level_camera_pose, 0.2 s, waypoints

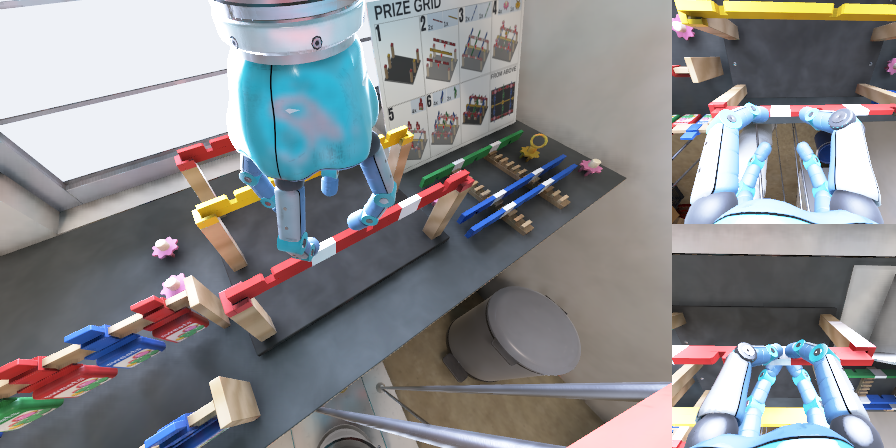R -30 218 401, 0 100 0, 97 0 -23, 9, tips 0 -11 122, 11 0 122, 0 12 122, -11 0 123. L -14 162 131, 4 100 3, 23 -4 97, 48, tips 0 31 123, 31 0 123, 0 -31 123, -31 0 123. Base. Head -20 54. Camera 1119, 0 81 59, 100 0 0
R493555350500600500597500477009t500500500i500500500m500500500r500500500 L497541283504600503523496597048t500500500i500500500m500500500r500500500 B500500500 E500500

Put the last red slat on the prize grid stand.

R493555350500600500597500477008t500499500i501500500m500501500r499500500 L497540283504600503523496597048t500499500
